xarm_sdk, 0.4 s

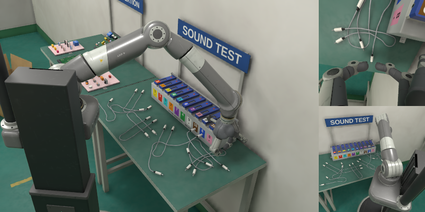R 182 -638 894, 2 -1 -100, 73 -68 2, 16, tips 0 -21 158, 30 124 157, 0 19 160, -30 123 159. Base. Camera -973 -443 1912, 82 7 -57, 9 -100 1
arm.set_servo_cartesian([181.8, -637.8, 893.9, 178.6, -0.3, 47.0])
arm.set_gripper_position(90)
arm.move_thumb(0.0, -20.8, 158.0)
arm.move_index(30.3, 124.4, 157.1)
arm.move_middle(0.0, 18.5, 160.3)
arm.move_ring(-30.3, 122.7, 158.9)
base.move(0.0, 0.0, 0.0)

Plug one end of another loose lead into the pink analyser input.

arm.set_servo_cartesian([180.9, -644.5, 847.4, 177.7, 0.2, 45.3])
arm.move_thumb(0.0, -21.0, 158.0)
arm.move_index(30.3, 124.3, 157.3)
arm.move_middle(0.0, 18.6, 160.2)
arm.move_ring(-30.3, 125.0, 157.2)
